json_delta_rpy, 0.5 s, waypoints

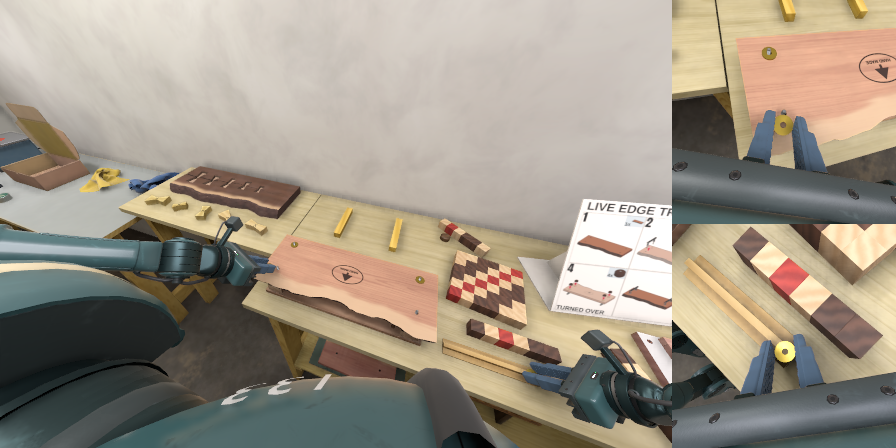R 404 -304 24, 31 45 -84, 82 -58 -1, 23. L 377 334 115, 64 -24 -73, -36 -93 0, 21. Base. Camera 107 32 576, 70 28 -66, 38 -93 0

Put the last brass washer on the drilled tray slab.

{"right": {"position": {"x": -1.3, "y": 0.8, "z": 16.0}, "rotation": {"roll": -0.1, "pitch": 0.3, "yaw": -0.6}, "grip": 0.17}, "left": {"position": {"x": 0.0, "y": -0.2, "z": 0.1}, "rotation": {"roll": 0.5, "pitch": 0.2, "yaw": 0.0}, "grip": 0.17}, "base": {"forward": 0.1, "left": 0.2, "turn_left": 0.0}}
